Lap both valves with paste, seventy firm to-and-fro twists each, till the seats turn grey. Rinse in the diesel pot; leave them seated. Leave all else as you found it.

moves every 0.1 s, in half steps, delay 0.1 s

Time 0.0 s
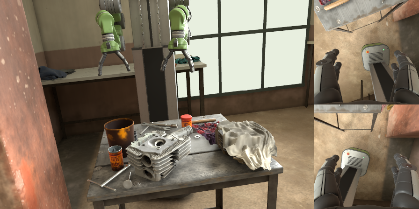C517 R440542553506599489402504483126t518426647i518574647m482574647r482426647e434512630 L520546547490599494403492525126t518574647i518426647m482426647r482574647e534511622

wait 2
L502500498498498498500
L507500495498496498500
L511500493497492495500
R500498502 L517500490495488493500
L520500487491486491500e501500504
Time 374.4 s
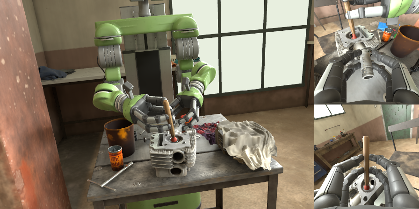C517 R502556404579515440439534428007t518488646i518512646m482511646r482488645e442565516 L510574437451550429418500557022t519519647i518481647m482480646r482520647e536575551

R495504503502492500500i499465478m499466479
R497504506503520510500
R501502508504532515500
R501504508504536517500
R501504506504536517500
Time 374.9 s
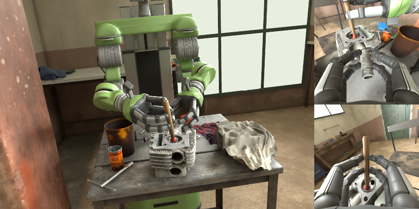C517 R502556404576516437436533431007t518488646i518512646m482511646r482488645e442565516 L510574437451550429418500557022t519519647i518481647m482480646r482520647e536575551

R501504504504536517500
R501504504504538517500
R501504504504538517500
R501504504504536517500
R502504502504538517500
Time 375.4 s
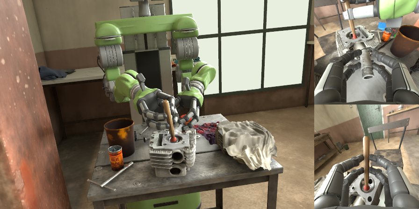C517 R503556404548527416412524458007t518488646i518512646m482511646r482488645e447561526 L510574437451550429418500557022t519519647i518481647m482480646r482520647e536575551

R500504502504538517500
R500504502502538516500
R502506502502538516500
R502504502502534516500
R498506502501508506500
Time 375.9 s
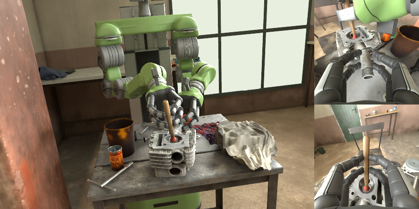C517 R503556404513533406401512490007t518488646i518512646m482511646r482488645e455560526 L510574437451550429418500557022t519519647i518481647m482480646r482520647e536575551

R492506499499480494500
R490506501498466488500
R490506501498462486500
R490506501498462486500
R490506501498462486500
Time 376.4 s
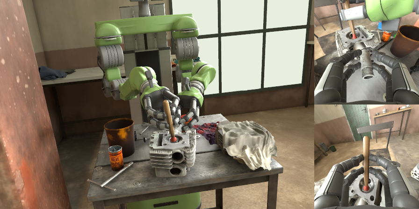C517 R503556404535529411407519470007t518488646i518512646m482511646r482488645e451560527 L510574437451550429418500557022t519519647i518481647m482480646r482520647e536575551

R492506501498462488500
R492506499498462488500
R492506499500462486500
R492506501500462486500
R492506501498460488500
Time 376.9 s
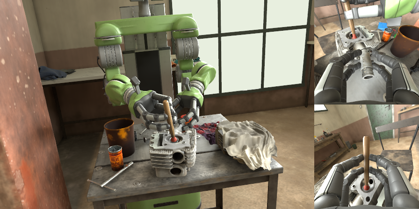C517 R502556404563522426423529443007t518488646i518512646m482511646r482488645e445563523 L510574437451550429418500557022t519519647i518481647m482480646r482520647e536575551

R494506501498460488500
R492506501498462486500
R492506501500466488500
R495504503500490498500
R499504506503518510500
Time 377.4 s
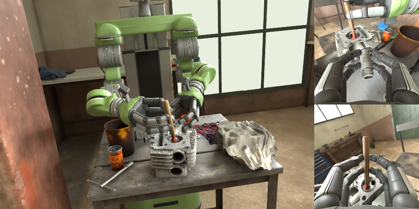C517 R502556403586510451451536421007t518488646i518512646m482511646r482488645e441564511 L510574437451550429418500557022t519519647i518481647m482480646r482520647e536575551

R501502508504534517500
R501504508504538517500
R501504506504536517500
R501504504504536517500
R501504504504538517500
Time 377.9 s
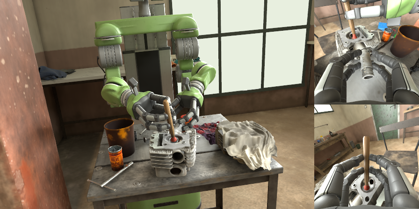C517 R502556404566521427425530441007t518489646i518512646m482511646r482488645e444564521 L510574437451550429418500557022t519519647i518481647m482480646r482520647e536575551

R501504504504538517500
R501504504504536517500
R501504504504536517500
R500504502504538517500
R500506502502538516500
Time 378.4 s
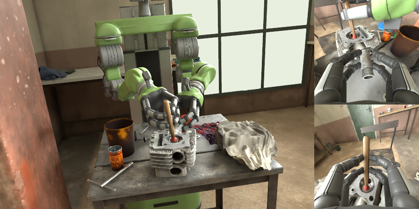C517 R503556404538529412408521467007t518489646i518512646m482511646r482488645e450561527 L510574437451550429418500557022t519519647i518481647m482480646r482520647e536575551

R502506502502538518500
R502504500504536517500
R498504500503524510500
hold
hold
